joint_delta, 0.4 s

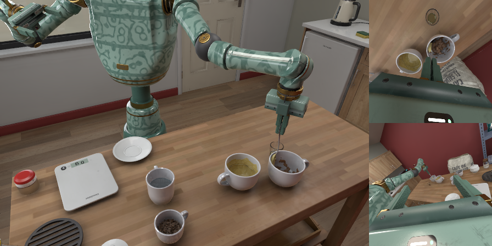R joints 29 46 -13 125 -84 62 -33, 389 -118 451, 20 98 -7, 92 -21 -34, 110. L joints 69 30 72 47 -16 -116 -46, 386 693 198, 1 2 -100, 23 97 3, 3. Torso joints 502. Camera 1127 630 697, -78 -27 -57, -33 95 0

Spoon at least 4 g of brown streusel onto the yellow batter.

R499500501499501500499500 L406398485671528567438498
